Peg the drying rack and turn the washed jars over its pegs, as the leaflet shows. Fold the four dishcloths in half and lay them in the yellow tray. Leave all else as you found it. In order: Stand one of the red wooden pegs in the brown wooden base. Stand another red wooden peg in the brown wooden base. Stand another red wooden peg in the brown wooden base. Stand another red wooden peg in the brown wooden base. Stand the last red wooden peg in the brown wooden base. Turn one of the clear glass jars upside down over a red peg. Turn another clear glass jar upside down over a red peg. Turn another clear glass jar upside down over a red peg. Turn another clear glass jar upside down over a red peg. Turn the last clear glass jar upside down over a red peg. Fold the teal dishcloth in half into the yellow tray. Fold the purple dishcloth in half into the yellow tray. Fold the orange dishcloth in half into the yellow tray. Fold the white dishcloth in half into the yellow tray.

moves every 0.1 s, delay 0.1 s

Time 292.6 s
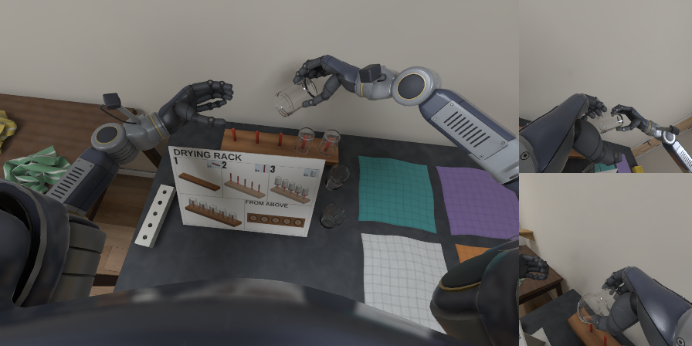C564 R525608358435576503472473592050t515514624i521577625m503580625r487574621l472590609e616580272 L479599339600500491491501400078t515500625i521407626m504407625r488406622l473408608e392605247 E506564

R497507508503496488500
R496510510501495488500
R495512510501494488500
R495513509501494488500
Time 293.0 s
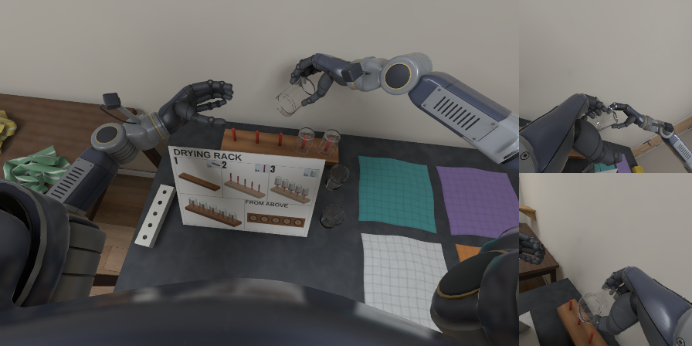C564 R524612362450587503461475588050t515514624i521577625m503580625r487574621l472590609e613574281 L479599339600500491491501400078t515500625i521407626m504407625r488406622l473408608e392605247 E506564

R494513508501494488500
R493514507501494488500
R492515505501494488500e485490520
R492515505502494488500e484488520
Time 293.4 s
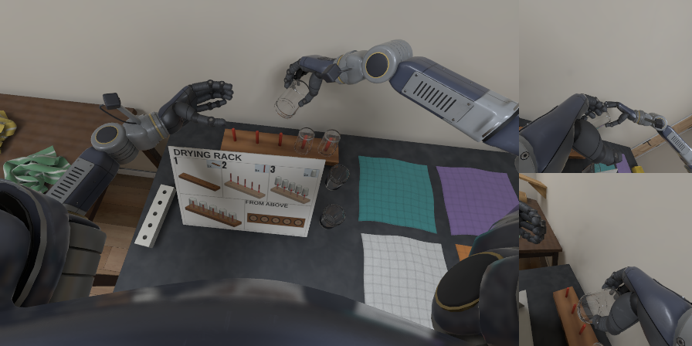C564 R522618366465594500450481584050t515514624i521577625m503580625r487574621l472590609e608570289 L479599339600500491491501400078t515500625i521407626m504407625r488406622l473408608e392605247 E506564

R492515505502494488500
R492515504501494488500
R493514504501495488500
R494515503501495488500
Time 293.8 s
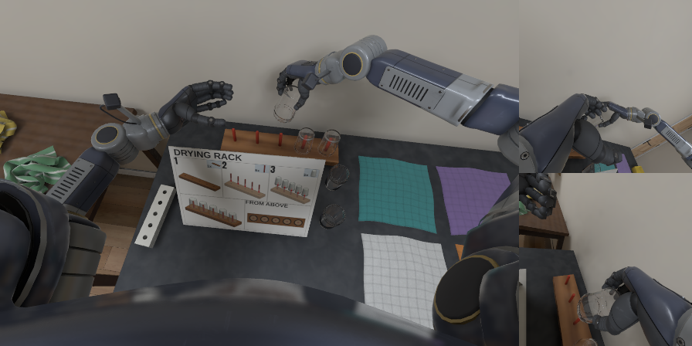C564 R519627369485599499438492578050t515514624i521577625m503580625r487574621l472590609e601566297 L479599339600500491491501400078t515500625i521407626m504407625r488406622l473408608e392605247 E506564

R495520502501496491500
R496526503501497494500
R497529502e488511506
R499529500
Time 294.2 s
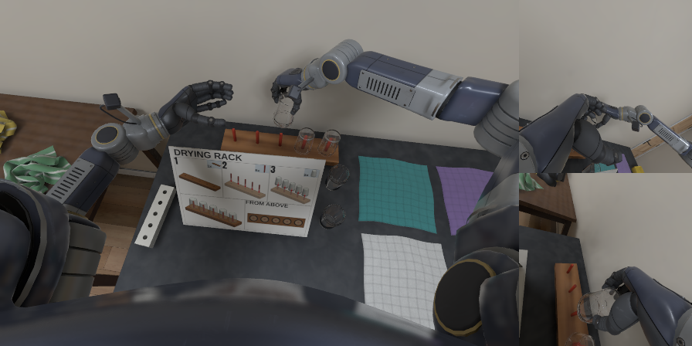C564 R517636371499600499433500574050t515514624i521577625m503580625r487574621l472590609e593567303 L479599339600500491491501400078t515500625i521407626m504407625r488406622l473408608e392605247 E506564

R500524499
R500516499
R500507498
R500501498
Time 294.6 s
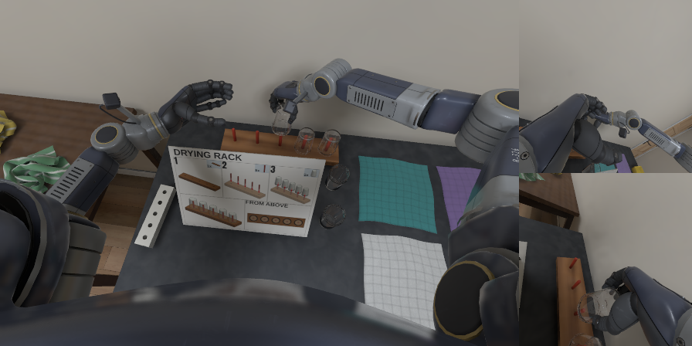C564 R517647371500600499432500574050t515514624i521577625m503580625r487574621l472590609e591572303 L479599339600500491491501400078t515500625i521407626m504407625r488406622l473408608e392605247 E506564

hold
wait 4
R501498498
hold
hold
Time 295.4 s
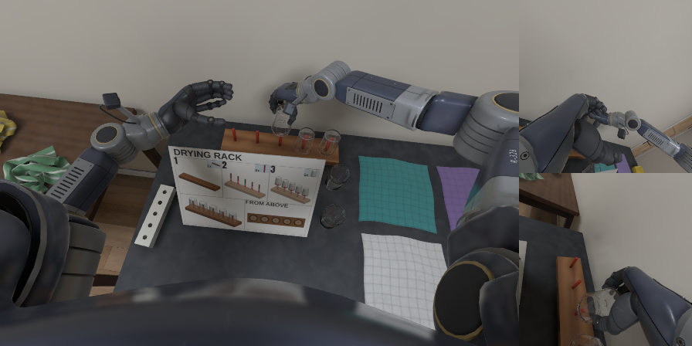C564 R517648371499600500432500574050t515514624i521577625m503580625r487574621l472590609e591573303 L479599339600500491491501400078t515500625i521407626m504407625r488406622l473408608e392605247 E506564

hold
R500502499
R500507499
R501512498
R501516498
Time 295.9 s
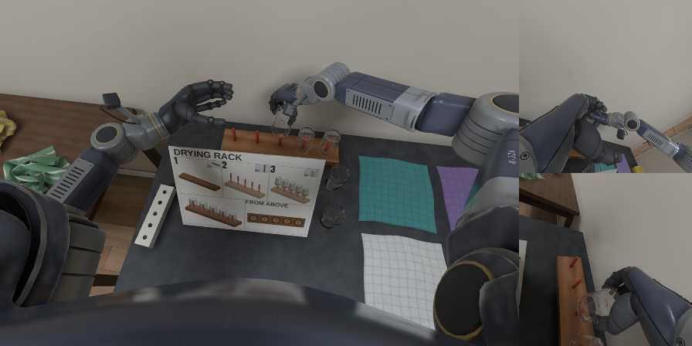C564 R517649371499600500432500574050t515514624i521577625m503580625r487574621l472590609e590574303 L479599339600500491491501400078t515500625i521407626m504407625r488406622l473408608e392605247 E506564

R501520498e493510501
R501521498
R501521498
R501521498t502521496m501492498r500498500
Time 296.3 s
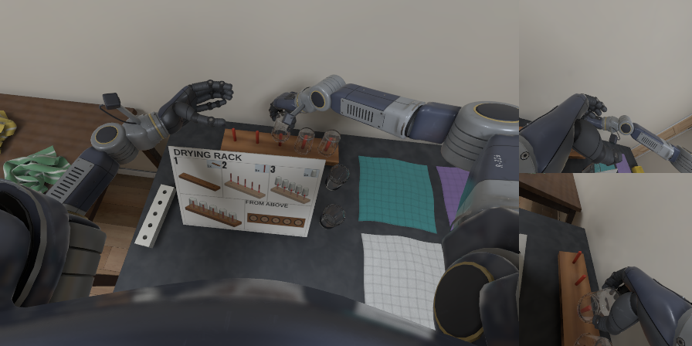C564 R517658371499600499432500574050t515514624i521577625m503580625r487574621l472590609e588579303 L479599339600500491491501400078t515500625i521407626m504407625r488406622l473408608e392605247 E506564

R501520498
R501517498
R501513498
R501509498
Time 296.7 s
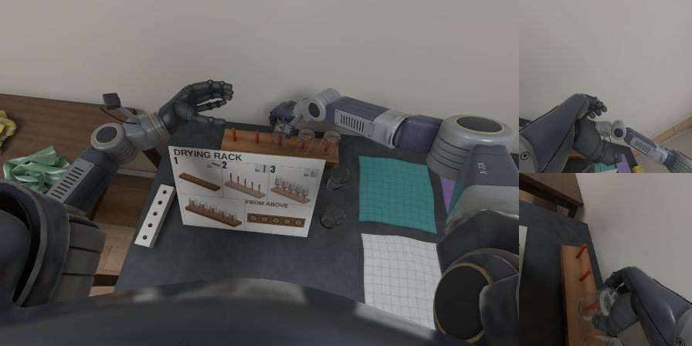C564 R517667371499600499432500574050t516514624i521577625m504580625r487574621l472590609e586585301 L479599339600500491491501400078t515500625i521407626m504407625r488406622l473408608e392605247 E506564

R500506498
R500505499
R500503499
R500502499
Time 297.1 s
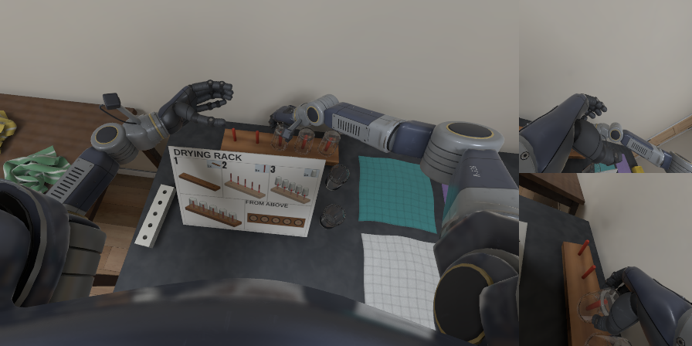C564 R517671371499600500432500574050t516514624i521577625m504580625r487574621l472590609e584587301 L479599339600500491491501400078t515500625i521407626m504407625r488406622l473408608e392605247 E506564

R501501499
R501501498
hold
Rt499521496
